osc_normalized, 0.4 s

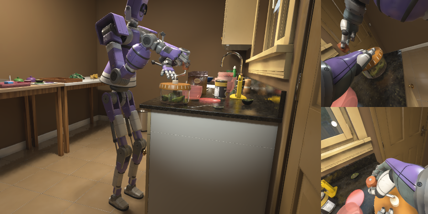R 540 -194 1112, 36 67 -64, 88 -47 0, 26, tips 17 25 124, 25 67 125, 6 66 125, -10 43 56. L 408 -151 988, 12 -24 -96, -68 69 -26, 30, tips 56 -104 74, 27 -144 96, 5 -153 102, -18 -145 98. Base. Camera 1007 -1224 1099, -50 85 -19, 86 51 4

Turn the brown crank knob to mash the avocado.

[0.000, 0.000, 0.000, 0.000, 0.000, 0.000, 0.76, 0.000, 0.000, 0.000, 0.000, 0.000, 0.000, 0.000, 0.000, 0.000, 0.000, 0.000, 0.000, 0.021, -0.024, -0.109, 0.000, 0.000, 0.000, 0.39, 0.000, 0.000, 0.000, 0.000, 0.000, 0.000, 0.000, 0.000, 0.000, 0.000, 0.000, 0.000, 0.000, 0.000, 0.000]
